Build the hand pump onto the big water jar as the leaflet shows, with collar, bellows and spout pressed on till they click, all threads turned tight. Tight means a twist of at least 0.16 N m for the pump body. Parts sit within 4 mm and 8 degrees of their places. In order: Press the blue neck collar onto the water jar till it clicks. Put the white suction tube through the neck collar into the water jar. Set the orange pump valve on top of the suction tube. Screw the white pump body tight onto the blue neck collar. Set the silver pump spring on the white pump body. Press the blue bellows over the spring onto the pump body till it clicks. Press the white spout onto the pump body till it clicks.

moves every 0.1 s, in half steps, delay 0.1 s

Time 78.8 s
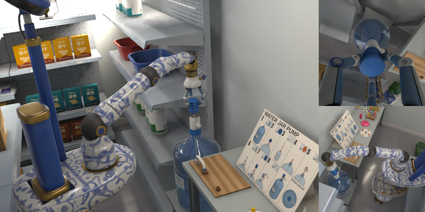C524 R526702703500600499521499402046t500470646i527516646m472516646e474638642

R500540500
R498530501
R498526501
R499528503
R499534503
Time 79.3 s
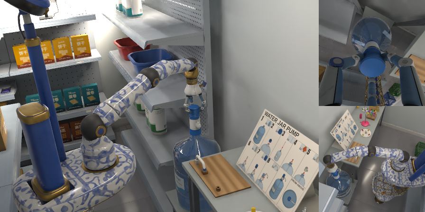C524 R526711702501600499521499402046t500471645i527516646m472517646e474639641

R499534503m526484488
R501532502
hold
hold
R499518503
R499508503
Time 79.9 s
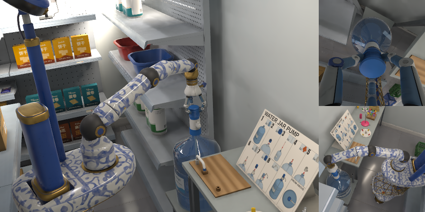C524 R526712702501600499521499402046t500471645i526516645m472517645e475639641

R499500503
R499492503
hold
R499494503
hold
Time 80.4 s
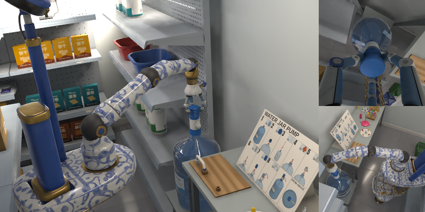C524 R526711702500600499521499402046t500471645i526517645m472517646e474639641

hold
R499496503t500510497i486491495m514491495
Rt500499500i499500500m501500500
R499498503i501500500m499500500
Rt500498500i501500500m499500500
Rt500498500i501500500m499500500
R498496501t500497500i502500500m498500500
R498480501t500491501i508503500m493503500
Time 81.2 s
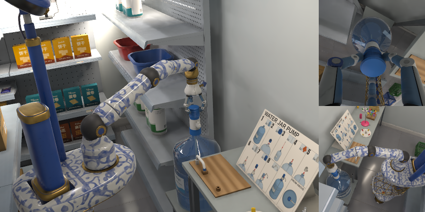C524 R526711703500600499521499402052t500468645i529519646m469519647e474639641

R500460500t500491501i510503500m492503500
R500438496t500492501i509503500
R500426488503500501500i504501500m498501500
R503436469508498502500t500498500i500500501
R503454443515498506500i498500500m501499500
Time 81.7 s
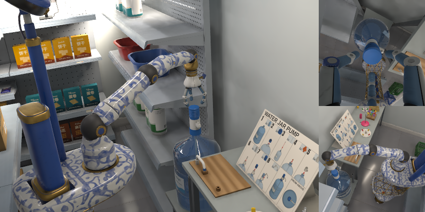C524 R526698701500600500521500402071t500458646i539522646m462522647e473635640

R503472416520498507500t500499500e507402393
R503484398525498509500i499500500e504406376
R503494386527498508500e499420375
R502498384528498509500e495436379
R502500384528498509500e494454387
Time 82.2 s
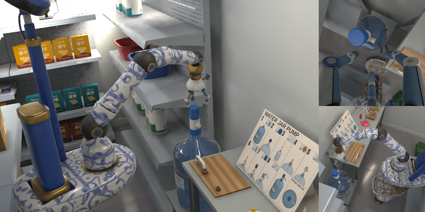C524 R526692678495598520523521405070t500457646i537522647m463521647e473612614

R503500386528496509500e495468393
R501502387528496509500e495480397
R503502386528496509500e495490400
R503502386528498509500e497500403
R502506389528498509500
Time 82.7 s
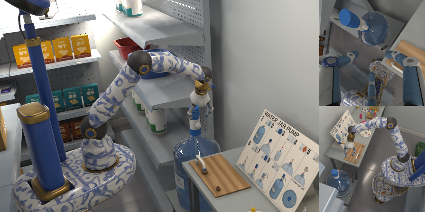C524 R527692650488589544523545414070t500457646i537522647m463521647e471604587

R503522391531496510500
R503540398534496511500
R502566414534496511500
R501586431531496510500
R501600449530498509500
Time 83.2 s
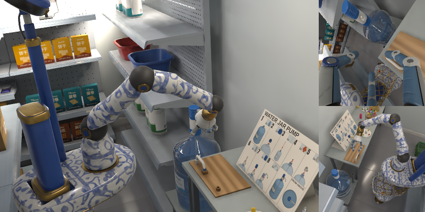C524 R527702625479572566520570431070t500457646i537522647m463521647e474611562

R501606461527498508500e544610432
R499602469524498507500
R499592473522498506500
R500568479516498505500
R499546487511500503500
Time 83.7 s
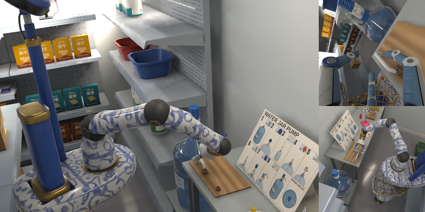C524 R527726617473553581516585450070t500457646i537522647m463521647e485638547

R499522494
R499506498502500499500
R500500500
hold
hold
R496506518498500501500t500505500i495497500m505497500
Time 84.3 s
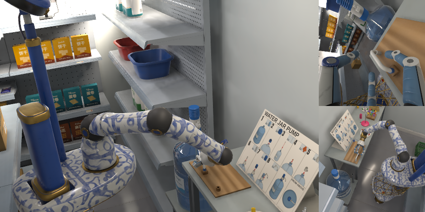C524 R527730615473550582516587453070t500457646i537522647m463521647e486646544

R491514537t500511500i490494500m510495500
R485522547t500512500i490494500m511494500
R485526547t500512500i489494500m511494500
R489524538t500503500i496497499m504497499
R492522527t500511496i485491494m515491494
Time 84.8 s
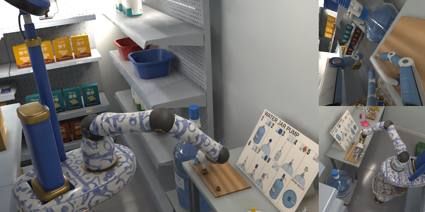C524 R524734624472550582515587453046t500470646i527516647m473516647e489647548

R494512515t500503500i497498500m503498500
Rt500508498i490494497m510495497
Rt500497502i504502503m496502503
R500500500t500504499i495497498m506497498
Rt500499502i502501502m498501502
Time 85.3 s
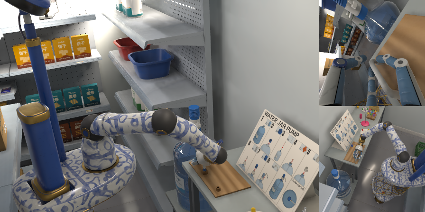C524 R523737628472550582515587453025t500478645i517510644m483510644e490649549

Rt500502501i498499501m502499501
Rt500502501
Rt500504500i497499501m503499501
Rt500505500i497498500m503498500
Rt500504500i496498500m504498500
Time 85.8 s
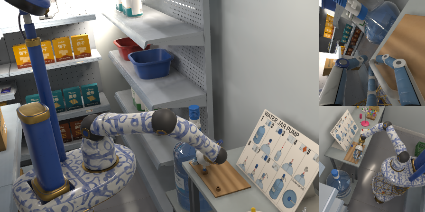C524 R523737628473550582515587452022t500480646i516510647m484510646e490649549

Rt500504500i496497500m504497500
Rt500504500i496498500m504498500
Rt500504500i496498500m504498500
Rt500504500i496498500m504497500
Rt500504500i496497500m504497500
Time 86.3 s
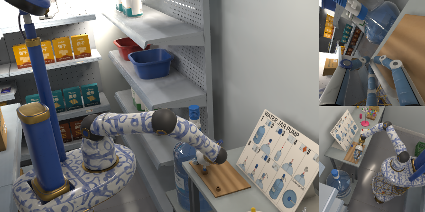C524 R523737628473550582515587452011t500487646i511507647m489507647e490649549

Rt500504498i494496497m506496497
Rt500514492i482490488m518490488
Rt500522485i472484476m528484476
R500496500t500524484i470483474m530483474
R500480500
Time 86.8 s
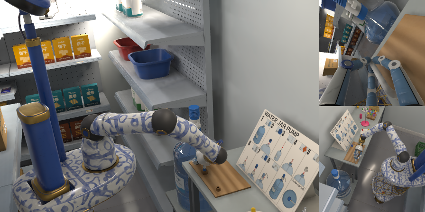C524 R523737628472550582515587452006t500489646i509505646m490505646e490649549

R501464502e491476496
R501454511e489470497
R503452521
R509456545500500500500
R516462569
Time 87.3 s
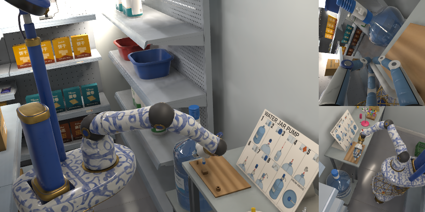C524 R524727630473550582516586452005t500489645i509505646m491505646e488643549

R519464588
R520462594
R520458598
R520458598
R520460598
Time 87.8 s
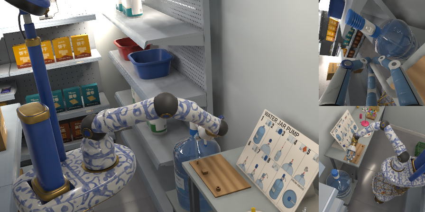C524 R529717654472550582515586452005t500489645i509505646m491505646e492639562

R519460597
R517462591
R516464583
R513474561e505506538
R508484539
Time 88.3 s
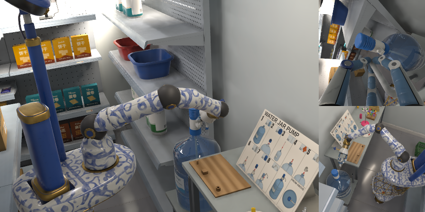C524 R533708677472550582515586452005t500489645i509505646m491505646e495638579

R504492519
hold
hold
hold
hold
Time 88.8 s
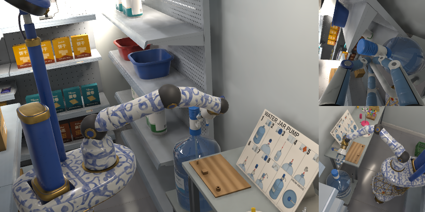C524 R534706681473550582515586452005t500489645i509505646m491505646e496639583

R493500516496500497500
R485502531494498497500
R481504540494496497500
R484510537494496497500
R489520522
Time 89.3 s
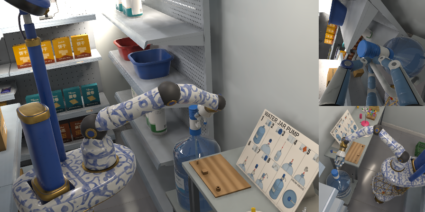C524 R531707687472554580518584449005t500489645i509505646m491505646e495638587

R496530509
R500532500i471484476m530484474
R499530498
R497528499
R500524500
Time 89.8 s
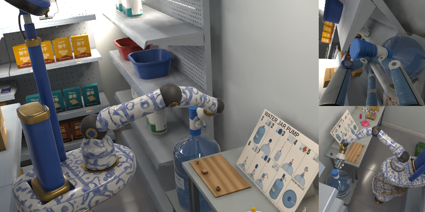C524 R530715688472555579519584448005t500489645i509505646m491505646e497641590

R499528503
R499532503
R499530503i471486476m529486476
hold
R498524505496500500500
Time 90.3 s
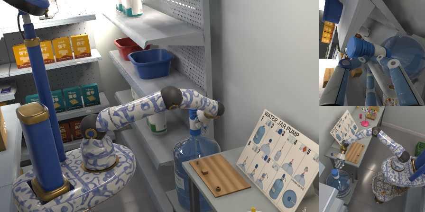C524 R531716688472554580519584450007t500484647i509500644m491500644e497643589

hold
R497522506
hold
R497514506
R497504506
R497496506
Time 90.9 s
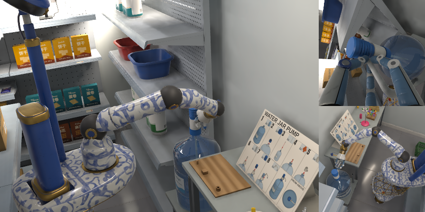C524 R531716688473555579519584449007t500484647i509500644m491500644e497643590

R498490505
R498490505
Rt500525485m528484476
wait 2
Rt500516492i480489486m520488486
R499498503t500504498i495497497m505497497
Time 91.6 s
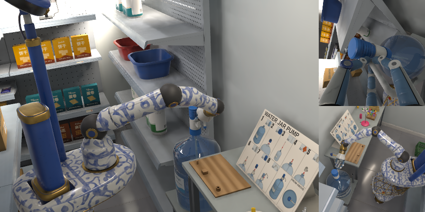C524 R531715688472556578519583448007t500487646i510504645m490505646e497641590

Rt500499500i501500500m499500500
R498500501t500499500i501501500m499501500
Rt500498500i501501500m499501500
R500496500t500498500i502501500m499501500
R502480492t500493499i507504500m493504500
R505462476t500487500i514509500m486508500
R502442453t500483500i516510500m480512499
R495430434t500486501i514509501m485509501e476448445
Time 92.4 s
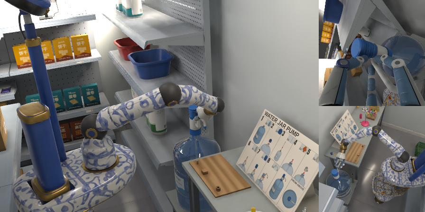C524 R531711686472555579519583448023t500479646i517508645m483509646e496638589

R485428424m492505501
R481436426i504503501
R482452443501498502500t500499500
R489470463
R494486481
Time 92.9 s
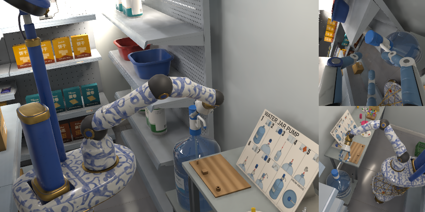C524 R528695669473556579519583448054t500465647i530517647m469517647e488625575

hold
hold
hold
hold
hold
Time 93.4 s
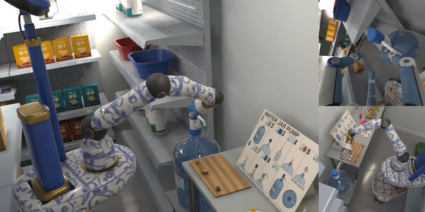C524 R527694667472555579519583448054t500465647i530517647m469517647e487623573

hold
hold
hold
hold
hold
